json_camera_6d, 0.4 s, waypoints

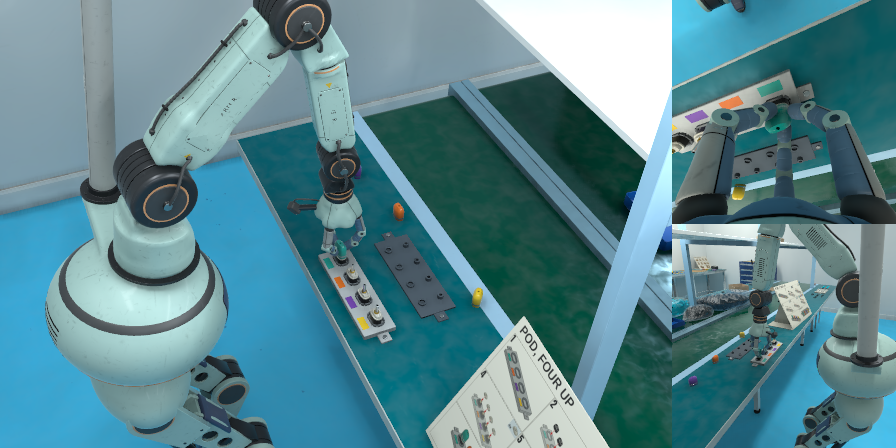R 5 44 1842, 1 69 72, 47 -64 61, 16, tips 0 -17 145, 12 7 145, -14 9 145. Base. Camera 1348, 1 -73 -69
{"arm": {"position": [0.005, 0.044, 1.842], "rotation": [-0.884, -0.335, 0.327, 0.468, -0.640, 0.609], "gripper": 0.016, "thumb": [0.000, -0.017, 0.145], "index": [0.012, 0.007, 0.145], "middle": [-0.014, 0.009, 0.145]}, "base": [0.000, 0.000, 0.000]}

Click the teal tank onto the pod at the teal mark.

{"arm": {"position": [0.005, 0.048, 1.846], "rotation": [-0.883, -0.337, 0.326, 0.469, -0.639, 0.610], "gripper": 0.001, "thumb": [-0.001, -0.008, 0.142], "index": [0.002, 0.001, 0.139], "middle": [-0.003, 0.002, 0.139]}, "base": [0.000, 0.000, 0.000]}
